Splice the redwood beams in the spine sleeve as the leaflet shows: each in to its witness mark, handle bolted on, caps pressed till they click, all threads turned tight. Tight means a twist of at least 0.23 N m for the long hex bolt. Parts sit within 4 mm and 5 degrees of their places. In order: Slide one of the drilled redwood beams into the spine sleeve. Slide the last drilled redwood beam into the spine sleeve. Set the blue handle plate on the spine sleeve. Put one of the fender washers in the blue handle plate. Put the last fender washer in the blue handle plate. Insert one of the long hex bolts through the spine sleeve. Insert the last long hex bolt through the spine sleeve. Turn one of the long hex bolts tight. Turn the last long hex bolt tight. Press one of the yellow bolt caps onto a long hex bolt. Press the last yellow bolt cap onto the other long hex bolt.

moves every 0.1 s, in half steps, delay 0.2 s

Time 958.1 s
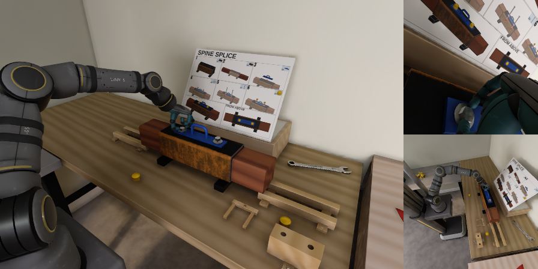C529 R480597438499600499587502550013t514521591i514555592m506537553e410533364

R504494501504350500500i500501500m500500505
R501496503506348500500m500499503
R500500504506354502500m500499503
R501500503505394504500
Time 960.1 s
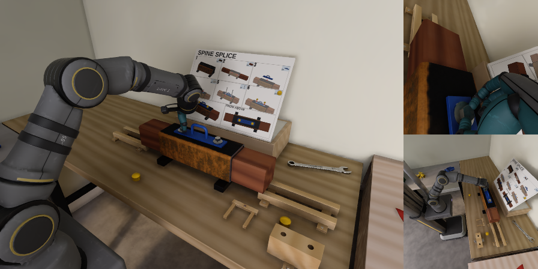C529 R481598438500600499485501599007t514525590i515551591m506536560e442529355

R501492498501640498500t501507498
R498494499503640497500m500500497e361538553
R498496499501640496500
R498498499502640494500
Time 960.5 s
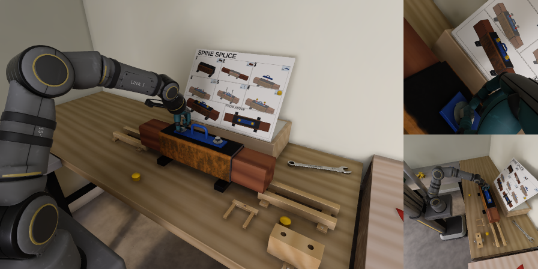C529 R481598438498600498554503584006t514526590i515551591m506537557e426525356

R498498499503618493500m500500498
R500498500500578494500
hold
Rt501507497m500501499
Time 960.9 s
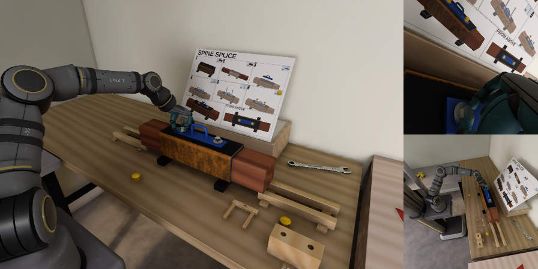C529 R481598437499600500596501528006t514525590i515551591m506537554e408537367

hold
hold
R502500501500498500500t501505498i501494498
R499496502500484500500t500502499i500498499
R499494502500464500500t500499500i500501500
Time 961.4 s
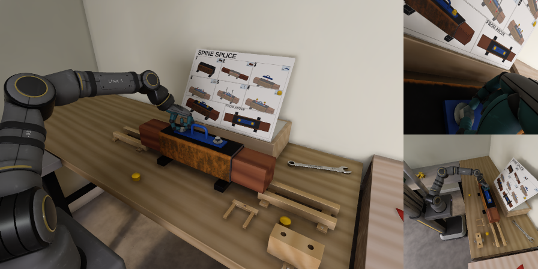C529 R480598437500600500598500517007t514525590i515551591m506537553e406542370

R500490504499428502500t500498500i500502500
R503490503499396502500t500497500i500502499
R504494501499370502500t500497500i500503500
R504496501502356501500t500497500i499505500m500499503
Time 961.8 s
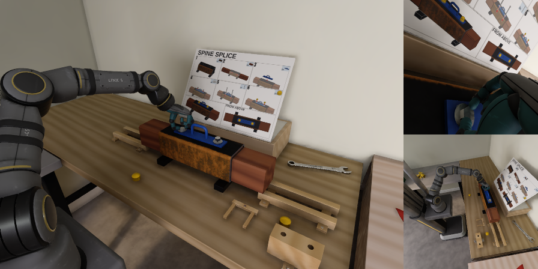C529 R480597438500600500594501533008t514525590i515552592m506537553e407537367

R504494501503352499500t500499500m500499506e637460440
R504492501504350500500
R501496503506348500500m500500504
R499500504506352502500m499500503
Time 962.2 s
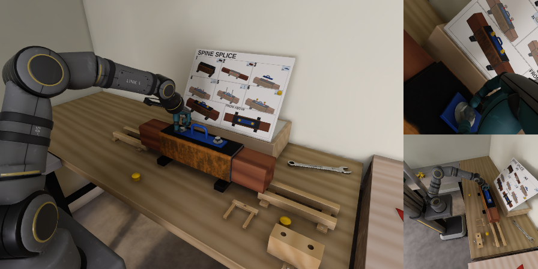C529 R481598438499600497547503588013t514521590i514556591m506537556e426525356

R499500502507388505500m499500503
hold
Rm500500502
hold
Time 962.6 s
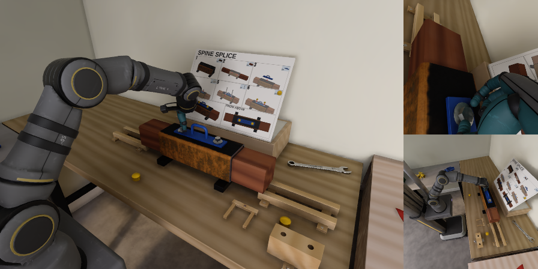C529 R480598439501600499471502596013t514522590i514558592m505536561e443530356

R501500498500498500500
hold
hold
Rt501505500i501495500
R502502501500504500500
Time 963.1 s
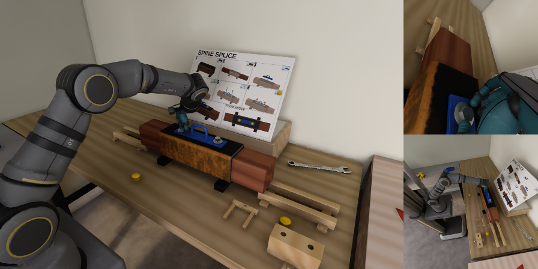C529 R480598438500600500460500592013t514522590i514558592m505536562e445532357

R502502501500508500500i501495500
R502502501500512500500t500498500i500499500
R500500500500522500500t500500499i500498499m500500499
R503500499500536500500t500503499i500496498m500500497
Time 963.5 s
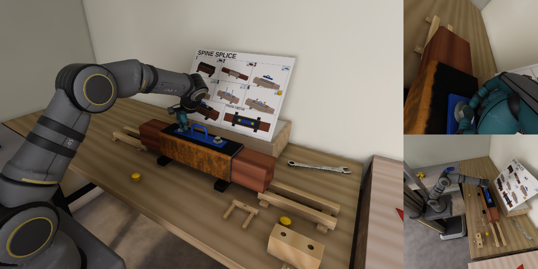C529 R481598438500600500462500592008t514525590i515553592m505536562e445532357

R503498499500562500500t501504498
R503496499498592499500t501506498i501495498m500500497
R501494498498618499500t501506498i501495498m500500497e409464492
R500492500500632500500t501506498i501495498
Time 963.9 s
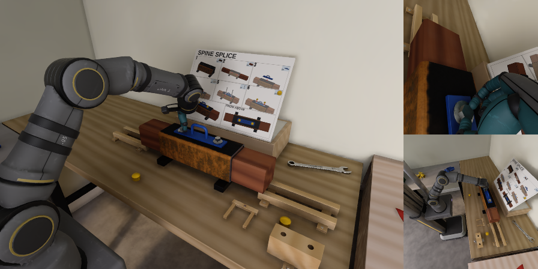C529 R481598438500600499484501599007t514525590i515552591m505536560e442529355

R498494499503634499500t502507498i501494498m500500497
R500498500503628497500
R500502500503618497500m500500497
R500502500502586494500
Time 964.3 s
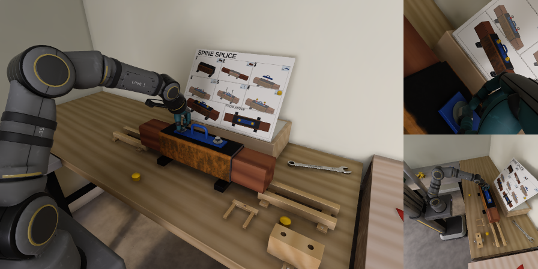C529 R481598438499600498552502586006t513526590i515551591m505536556e427525355

R499502502501550496500
Rm500501499
hold
hold
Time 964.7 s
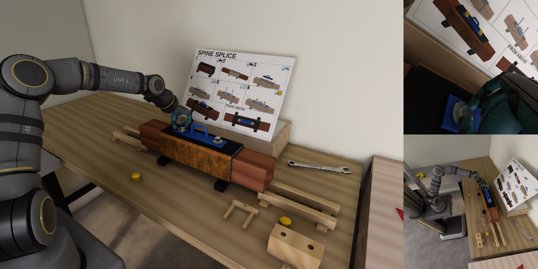C529 R481598437500600500584501555006t513526590i515551591m505536554e412531362

hold
R501500503500494500500t502504499i501497499
R500496504500482500500t500501500i500499500
R500492504500468500500t500499500i500501500
R502494505497432501500t500498500i500502500
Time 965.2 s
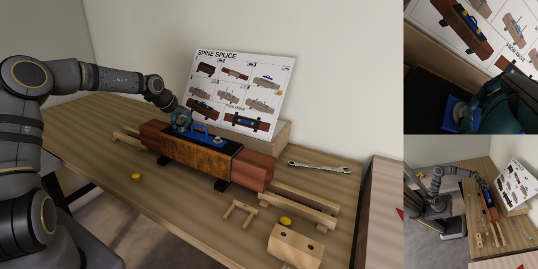C529 R481598437500600500584500554006t513526590i515551591m505537553e412531363

R503496503497394501500t500497501i500503500e604460451
R506496502500366500500t499496501i499503500
R504494501504352501500t499496500i499503500
R501496503506346500500
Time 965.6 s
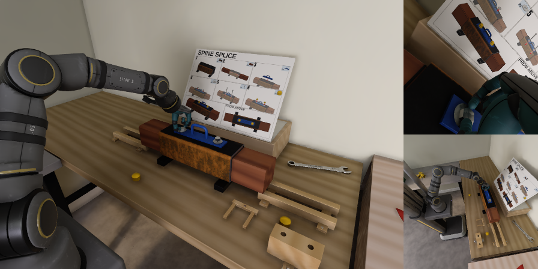C529 R480598438499600498564502577009t513524590i515553592m505537553e420526358

R499498504506348502500t501500499i500503500m500499504
R499500502506384502500t502501500i500502500m500499506
Rm500499506
Rm500500505
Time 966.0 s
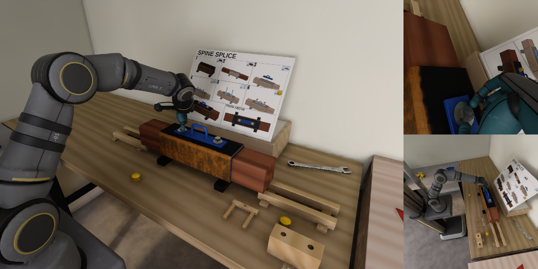C529 R481598438501600498488503599014t512520590i515556592m505537554e440528355

hold
hold
Rm500500501
Rt501505500i500495500
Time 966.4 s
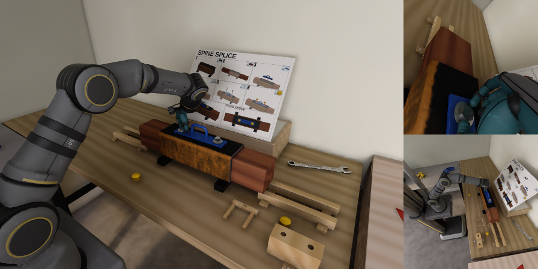C529 R480598438501600500460501592013t514521590i515557592m505536561e446532357

R502500501501504503500
R502502501501508503500i501495500
R503500499500512500500t500499500i500500499
R501500498500522500500t500501499i500498499
R501498498500536500500t500504498i500496498m500500498
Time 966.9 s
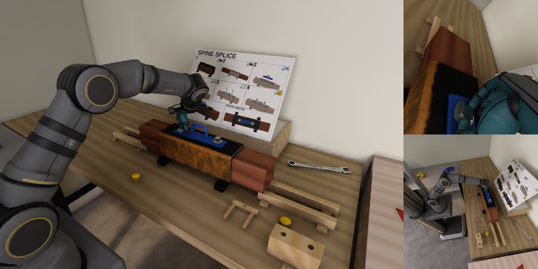C529 R481598438500600500461500592008t515524591i515553592m505536562e446532357

R502496501500560500500t500505498i501495498m500500497
R502496501500590500500
R502494501498614499500t501506498i501494498m500500497e414464491
R501494498498628499500t502507498i501494498m500500497
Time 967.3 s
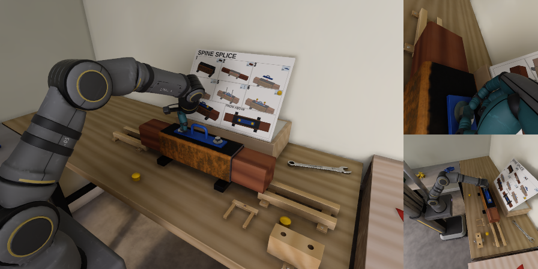C529 R481598438499600500478500598006t514525590i515551591m505536560e443529355

R501494498501632498500
R499496497501634498500t502508497m500500497
R498498499501636496500i501493497e362558566
R496500500501638496500m500500498
